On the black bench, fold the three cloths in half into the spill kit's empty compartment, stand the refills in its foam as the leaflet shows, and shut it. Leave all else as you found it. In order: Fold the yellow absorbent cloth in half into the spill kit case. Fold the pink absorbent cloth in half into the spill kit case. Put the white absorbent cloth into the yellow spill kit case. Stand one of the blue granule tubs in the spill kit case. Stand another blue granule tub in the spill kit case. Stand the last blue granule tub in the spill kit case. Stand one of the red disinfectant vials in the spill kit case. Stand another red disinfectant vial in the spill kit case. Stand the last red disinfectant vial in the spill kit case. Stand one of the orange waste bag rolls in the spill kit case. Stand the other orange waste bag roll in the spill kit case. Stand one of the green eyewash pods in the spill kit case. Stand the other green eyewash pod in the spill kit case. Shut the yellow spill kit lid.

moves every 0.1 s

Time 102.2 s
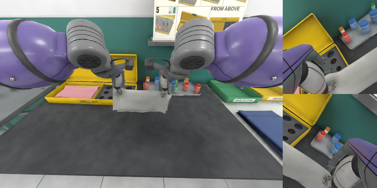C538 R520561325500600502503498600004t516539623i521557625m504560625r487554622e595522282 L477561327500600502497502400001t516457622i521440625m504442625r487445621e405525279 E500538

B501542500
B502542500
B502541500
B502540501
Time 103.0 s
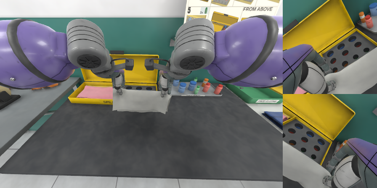C538 R520561325500600502503498600004t516539623i521557625m504560625r487554622e596522283 L477561327500600502497502400001t516457622i521440625m504442625r487445621e406525280 E500538

B502541500
R500500500 B501540501
B501539501
B502538501
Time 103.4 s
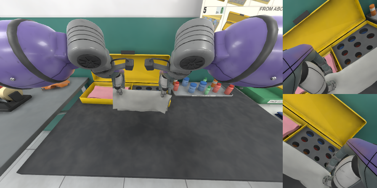C538 R520561325500600502503498600004t516539623i521557625m504560625r487554622e595522283 L477561327500600502497502400001t516457622i521440625m504442625r487445621e406525280 E500538

B502537500
B502537500
B501536500
B501535501
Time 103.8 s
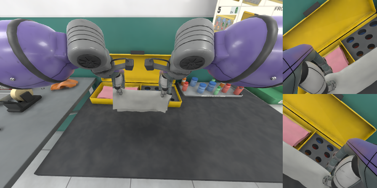C538 R520561325500600502503498600004t516539623i521557625m504560625r487554622e595522283 L477561327500600502497502400001t516457622i521440625m504442625r487445621e405525280 E500538

B501534501
B501533500
B501531500
B501529501
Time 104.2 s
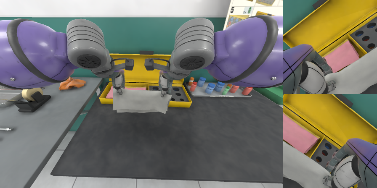C538 R520561325500600502503498600004t516539623i521557625m504560625r487554622e595522283 L477561327500600502497502400001t516457622i521440625m504442625r487445621e405525280 E500538

B501528501
B501527500
B502526500
B501524500
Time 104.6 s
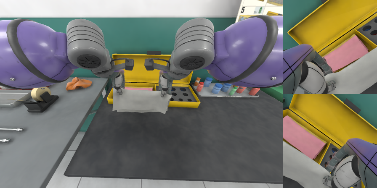C538 R520561325500600502503498600004t516539623i521557625m504560625r487554622e595522283 L477561327500600502497502400001t516457622i521440625m504442625r487445621e405525280 E500538

B501522500
B501520500
B501518501
B500516501
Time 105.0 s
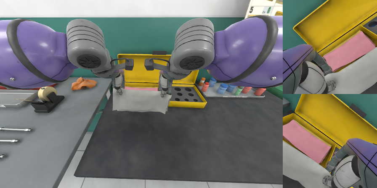C538 R520561325500600502503498600004t516539623i521557625m504560625r487554622e594522282 L477561327500600502497502400001t516457622i521440625m504442625r487445621e404525280 E500538

L500500500 B500514500
B501512500
B501511500
B500509500
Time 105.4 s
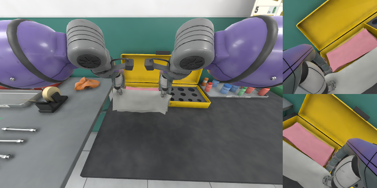C538 R520561325500600501503499600004t516539623i521557625m504560625r487554622e594522282 L477561327500600502497502400001t516457622i521440625m504442625r487445621e404525279 E500538

B500506500
B500504500
hold
hold
